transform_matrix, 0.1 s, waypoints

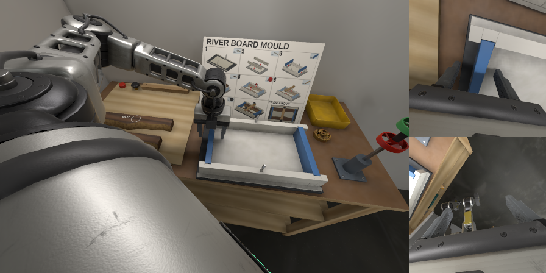R 371 -281 261, 0 0 -100, 0 -100 0, 110. L 363 291 45, 0 0 -100, 62 -79 0, 69. Base. Head 45 52. Camera 93 54 487, 43 44 -79, 71 -70 0
right matrix: 1.000 -0.001 0.000 0.371 -0.001 -1.000 -0.001 -0.281 0.000 0.001 -1.000 0.261; gripper: 0.110
left matrix: 0.786 0.619 0.002 0.363 0.619 -0.786 0.001 0.291 0.002 0.001 -1.000 0.045; gripper: 0.069
base: 0.000 0.000 0.000
head: 0.791 0.905

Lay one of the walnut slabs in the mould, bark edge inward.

right matrix: 1.000 -0.001 0.000 0.370 -0.001 -1.000 0.000 -0.281 0.000 0.000 -1.000 0.261
left matrix: 0.785 0.619 -0.003 0.363 0.619 -0.785 0.005 0.291 0.001 -0.006 -1.000 0.048
head: 0.785 0.903
